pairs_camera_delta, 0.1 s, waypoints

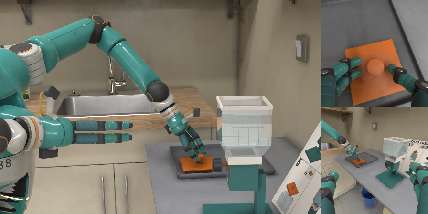R -123 42 931, 65 -2 76, 76 5 -64, 126, tips 0 -75 146, 12 74 147, -12 74 147. L 118 150 1503, 54 84 7, -22 22 -95, 45, tips 0 32 146, 12 -31 147, -12 -31 147. Base. Camera 529, -2 -97 -22

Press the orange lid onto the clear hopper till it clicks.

R: position x=+0 y=+0 z=+0 rotation rx=+0.3 ry=-0.1 rz=+0.4 | L: position x=+1 y=+3 z=+1 rotation rx=+0.0 ry=+0.0 rz=+0.0 grip=+1 thumb thumb_x=+0 thumb_y=+0 thumb_z=+0 index index_x=+0 index_y=-1 index_z=+0 middle middle_x=+0 middle_y=+0 middle_z=+0 | base forward=+0 left=+0 turn_left=+0.0
